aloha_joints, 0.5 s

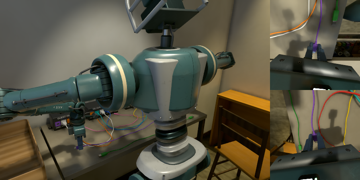R joints 77 84 -107 123 -109 66 -63, 311 -366 70, 0 0 -100, 97 26 0, 15. L joints 71 68 -106 130 -118 70 -34, 294 258 55, 0 0 -100, -98 21 0, 15. Torso joints 448. Base. Camera -463 482 609, 77 -54 -34, -58 -82 1
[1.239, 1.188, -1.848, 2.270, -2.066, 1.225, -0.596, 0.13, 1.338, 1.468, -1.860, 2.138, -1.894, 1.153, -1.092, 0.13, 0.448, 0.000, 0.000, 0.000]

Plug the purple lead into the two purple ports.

[1.404, 1.121, -1.830, 2.117, -1.857, 1.266, -1.115, 0.00, 1.468, 1.166, -1.868, 2.020, -1.790, 1.242, -1.303, 0.00, 0.448, 0.000, 0.000, 0.000]
